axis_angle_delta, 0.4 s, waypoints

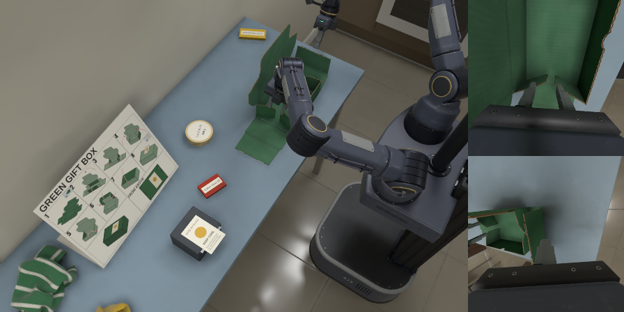R 560 -219 126, -2 43 -90, 4 -90 -43, 0. L 545 105 82, 13 0 -99, -99 -4 -13, 41. Base. Camera 138 986 1284, 30 -44 -85, -83 -56 0

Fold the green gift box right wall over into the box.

right position: -0.2 1.8 -5.3; rotation: 1.00 0.03 -0.01 10.9; gripper: 4.9
left position: -0.1 0.2 -1.0; rotation: 0.38 0.91 0.14 1.0; gripper: 4.3
base: 0.0 0.0 0.0
